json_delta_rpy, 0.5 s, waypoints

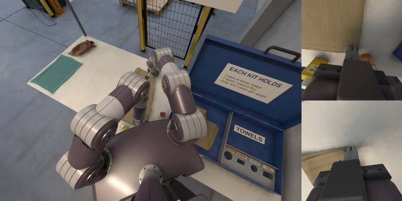R 595 -281 820, 20 -21 -96, -74 -67 0, 3. L 216 -37 816, 0 -1 -100, -74 -67 0, 2. Base. Head -20 64. Camera 0 -22 1657, 41 -15 -90, -34 -94 0

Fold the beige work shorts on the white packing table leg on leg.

{"right": {"position": {"x": -0.9, "y": -0.1, "z": -2.3}, "rotation": {"roll": -0.4, "pitch": 0.2, "yaw": 0.0}, "grip": 0.11}, "left": {"position": {"x": 0.0, "y": 0.2, "z": -3.6}, "rotation": {"roll": -0.1, "pitch": 0.2, "yaw": 0.0}, "grip": 0.10}, "base": {"forward": -0.1, "left": -0.1, "turn_left": 0.0}, "head": {"pan": 0.2, "tilt": 0.0}}
